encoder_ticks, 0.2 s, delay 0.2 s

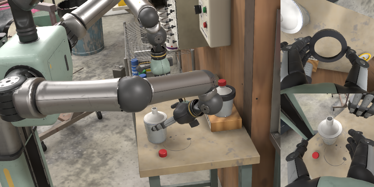R joints 94 11 -112 65 -66 68 96, 479 34 118, -66 51 -56, 60 80 2, 111, tips 0 -65 145, 23 63 147, 0 64 147, -23 63 147. L joints 123 43 -119 121 -73 17 94, 455 218 143, -1 1 -100, -33 94 1, 94, tips 0 58 145, 23 -49 147, 0 -53 147, -23 -49 147. Torso joints 723. Base. Camera 576 -1122 868, -14 87 -48, 99 9 -12
3120,2173,776,2786,1292,2824,3139,111,0,-65,145,23,63,147,0,64,147,-23,63,147,3443,2538,692,3429,1212,2240,3116,94,0,58,145,23,-49,147,0,-53,147,-23,-49,147,723,0,0,2048

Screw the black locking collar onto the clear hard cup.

2953,2208,813,2663,1356,2940,3135,113,0,-66,145,23,64,147,0,65,147,-23,64,147,3453,2398,765,3416,1229,2304,3621,79,0,35,145,23,-38,147,0,-39,147,-23,-36,147,723,0,0,2048
